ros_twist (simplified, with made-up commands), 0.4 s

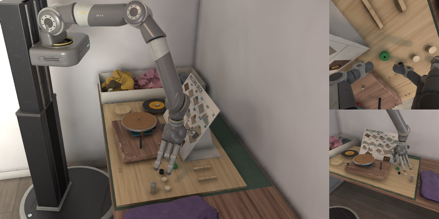R 616 -263 74, -1 0 -100, -36 -93 0, 48, tips 0 -40 165, 30 125 157, 0 32 160, -30 119 162. Base. Camera 602 -1379 959, -3 87 -50, 100 5 3

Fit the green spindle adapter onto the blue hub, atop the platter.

twist: {linear: {x: 0.003, y: -0.005, z: -0.021}, angular: {x: 0.00, y: -0.01, z: 0.02}}
gripper: {position: 0.045}
thumb: {thumb_x: 0.000, thumb_y: 0.003, thumb_z: -0.002}
index: {index_x: 0.000, index_y: 0.002, index_z: -0.003}
middle: {middle_x: 0.000, middle_y: 0.000, middle_z: 0.003}
ring: {ring_x: 0.000, ring_y: 0.001, ring_z: 0.001}
cmd_vel: {linear: {x: 0.000, y: 0.000}, angular: {z: 0.000}}
